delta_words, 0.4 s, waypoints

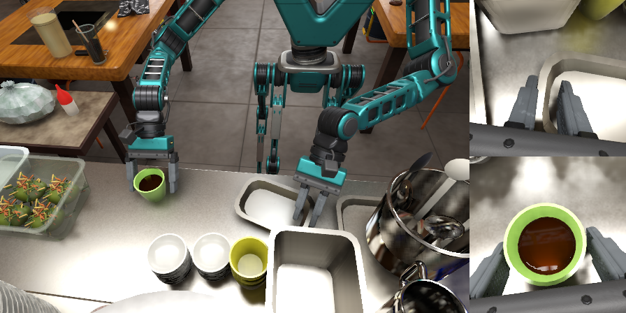R -228 564 394, -5 78 -62, -100 0 8, 90. L 123 561 300, -29 77 -57, -89 0 46, 26. Camera 591, -4 76 65, 100 5 0

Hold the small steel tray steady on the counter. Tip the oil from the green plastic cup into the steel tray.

R down 1 tipaway 0 close 8 L right 0 close 7
